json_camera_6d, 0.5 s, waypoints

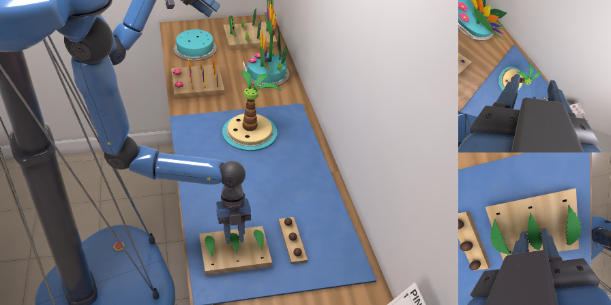R 16 255 1640, 3 87 49, -99 10 -12, 30. L -60 -499 1897, 79 52 32, 40 -4 -92, 60. Base. Camera 2193, 0 -73 -68
{"right": {"position": [0.016, 0.255, 1.640], "rotation": [0.151, 0.482, -0.863, -0.988, 0.102, -0.116], "gripper": 0.030}, "left": {"position": [-0.060, -0.499, 1.897], "rotation": [0.468, -0.851, 0.239, 0.397, -0.040, -0.917], "gripper": 0.060}, "base": [0.000, 0.000, 0.000]}

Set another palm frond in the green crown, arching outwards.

{"right": {"position": [0.024, 0.218, 1.628], "rotation": [0.296, 0.471, -0.831, -0.955, 0.169, -0.245], "gripper": 0.026}, "left": {"position": [-0.060, -0.499, 1.897], "rotation": [0.468, -0.851, 0.239, 0.397, -0.040, -0.917], "gripper": 0.060}, "base": [0.000, 0.000, 0.000]}
